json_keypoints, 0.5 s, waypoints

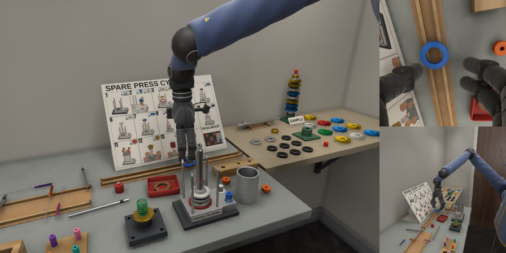R 731 50 862, 0 -1 -100, -97 25 0, 52, tips 0 -38 177, 15 37 178, -15 36 178. Base. Camera 56 308 1234, 86 -36 -36, -39 -92 -2
{"arm": {"points": [731.2, 50.2, 981.6, 765.8, 40.6, 861.5, 695.6, 58.6, 861.7], "thumb": [0.0, -38.3, 176.5], "index": [15.2, 37.0, 178.0], "middle": [-15.2, 36.3, 177.8]}, "base": [0.0, 0.0, 0.000]}

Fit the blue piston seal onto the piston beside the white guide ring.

{"arm": {"points": [741.4, 36.7, 978.5, 777.8, 34.2, 858.5, 704.6, 37.7, 858.5], "thumb": [0.0, -38.1, 176.5], "index": [15.2, 36.8, 178.0], "middle": [-15.2, 35.8, 177.8]}}
